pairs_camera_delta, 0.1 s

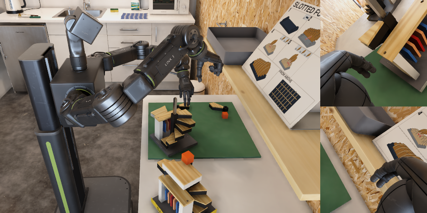R 172 -110 901, 11 80 58, 87 -37 34, 60, tips 12 3 104, 19 76 105, 5 75 105, -8 33 55, -18 33 50. L 120 -33 1290, 2 85 53, -26 -51 82, 74, tips 13 4 105, 20 -82 106, 5 -82 105, -8 -33 54, -18 -33 49. Base. Camera 1561, 1 -85 -53

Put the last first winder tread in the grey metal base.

R: position x=+0 y=+0 z=+0 rotation rx=-0.1 ry=+0.0 rz=+0.0 grip=+1 thumb thumb_x=+0 thumb_y=-1 thumb_z=+0 index index_x=+0 index_y=+0 index_z=+0 middle middle_x=+0 middle_y=+0 middle_z=+0 ring ring_x=+0 ring_y=+0 ring_z=+0 little little_x=+0 little_y=+0 little_z=+0 | L: position x=+9 y=-8 z=+72 rotation rx=+0.2 ry=-1.2 rz=+0.4 grip=-1 thumb thumb_x=+0 thumb_y=+0 thumb_z=+0 index index_x=+0 index_y=+0 index_z=+0 middle middle_x=+0 middle_y=+1 middle_z=+1 ring ring_x=+0 ring_y=+0 ring_z=+1 little little_x=+0 little_y=+0 little_z=+0 | base forward=+0 left=+0 turn_left=+0.0
